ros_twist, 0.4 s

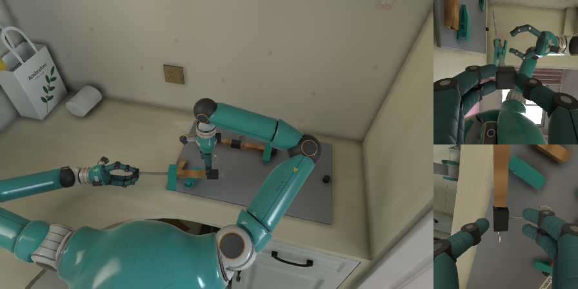R 426 -130 172, 0 2 -100, 98 18 1, 41, tips 0 -30 145, 12 29 147, -12 29 147. L 394 128 130, 9 -99 5, 0 5 100, 20, tips 0 19 145, 12 -18 146, -12 -18 146. Base. Camera -222 -209 987, 67 5 -74, 6 -100 -1

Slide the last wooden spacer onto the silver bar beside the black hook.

right_twist: {linear: {x: 0.029, y: 0.059, z: 0.014}, angular: {x: -0.02, y: 0.00, z: 0.37}}
right_gripper: {position: 0.041}
right_thumb: {thumb_x: 0.000, thumb_y: 0.000, thumb_z: 0.000}
right_index: {index_x: 0.000, index_y: 0.000, index_z: 0.000}
right_middle: {middle_x: 0.000, middle_y: 0.000, middle_z: 0.000}
left_twist: {linear: {x: -0.010, y: -0.001, z: -0.001}, angular: {x: 0.01, y: 0.01, z: -0.02}}
left_gripper: {position: 0.005}
left_thumb: {thumb_x: 0.000, thumb_y: 0.000, thumb_z: 0.000}
left_index: {index_x: 0.000, index_y: 0.000, index_z: 0.000}
left_middle: {middle_x: 0.000, middle_y: 0.000, middle_z: 0.000}
cmd_vel: {linear: {x: 0.000, y: 0.000}, angular: {z: 0.000}}
